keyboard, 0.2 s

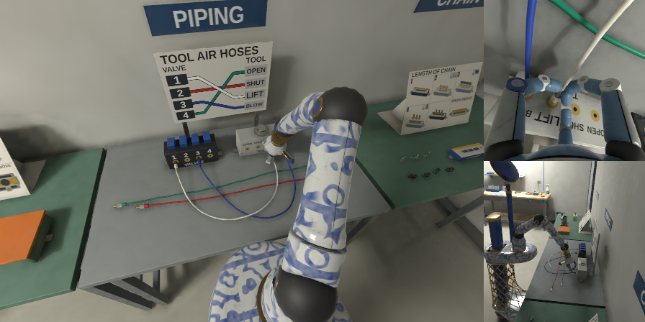R 130 722 649, -7 94 35, -99 -2 -14, 4, tips 0 -13 132, 8 6 130, -4 6 130. Base. Camera 1605, 0 76 65, 100 0 0

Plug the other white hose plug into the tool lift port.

> d2 s4 z25 thumb 0 -7 2 index 7 5 3 middle -9 4 2
